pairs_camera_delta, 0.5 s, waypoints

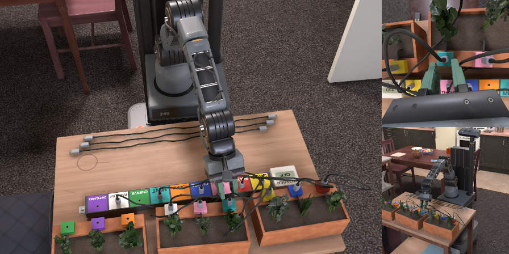R 96 168 1128, 15 92 35, -96 21 -15, 24. Base. Camera 1886, 0 -61 -79

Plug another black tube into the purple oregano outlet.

position x=-66 y=-123 z=-38 rotation rx=+8.7 ry=-22.1 rz=-0.7 | base forward=+0 left=+0 turn_left=+0.0
